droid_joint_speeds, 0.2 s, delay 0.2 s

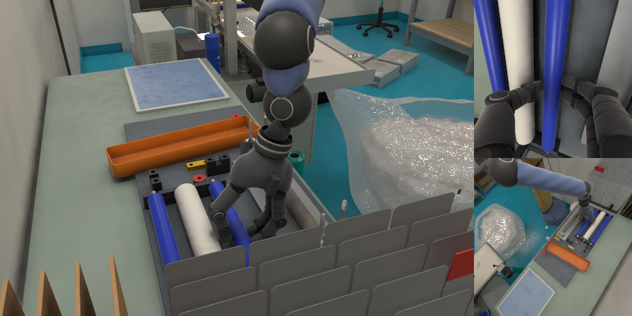R joints 89 59 -122 104 -46 -23 -41, 739 -454 902, 31 -5 -95, -94 16 -31, 31, tips 0 -28 176, 15 25 177, -15 25 178. Torso joints 903. Base. Camera 1008 55 1442, -39 -74 -54, -88 47 -2

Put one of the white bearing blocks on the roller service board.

[0.11, 0.04, -0.06, 0.09, -0.05, 0.01, 0.05, 0.75, 0.000, 0.000, 0.000, 0.000, 0.005, 0.000, 0.000, 0.011, 0.000, 0.009, 0.000, 0.000, 0.00]
